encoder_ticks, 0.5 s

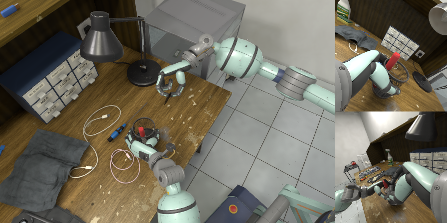R joints 73 14 -52 50 116 -70 -12, 643 27 221, -48 63 -61, 67 71 20, 0, tips 17 37 106, 19 52 108, 7 44 66, -10 42 58. L joints 21 18 -24 107 -4 -53 104, 660 131 97, 64 -64 -42, -71 -71 0, 73, tips 15 -3 124, 21 -89 126, 4 -92 125, -12 -89 121. Torso joints 320. Camera 291 326 855, 42 -35 -84, -67 -74 -3
2875,2210,1451,2619,3370,1252,1908,0,17,37,106,19,52,108,7,44,66,-10,42,58,2292,2256,1774,3262,2006,1449,3228,73,15,-3,124,21,-89,126,4,-92,125,-12,-89,121,320

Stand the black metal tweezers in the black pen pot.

2849,2281,1441,2683,3427,1318,2124,0,17,40,105,20,50,107,7,44,66,-10,42,58,2350,2182,1615,3238,1858,1364,3366,58,16,-26,124,21,-76,126,4,-85,124,-12,-85,121,320
